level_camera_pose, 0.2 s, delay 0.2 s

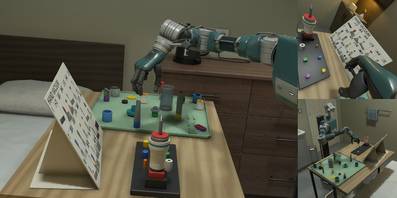R 26 414 1394, 1 100 0, -80 1 -61, 56, tips 15 11 125, 24 82 125, 6 82 125, -10 40 66, -21 39 60. Base. Camera 615, 2 31 95, 100 -7 0
R507603598501600500420501439056t500500500i500500500m500500500r500500500l500500500 B500500500

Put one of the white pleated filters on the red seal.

R506609625501600500422501437056
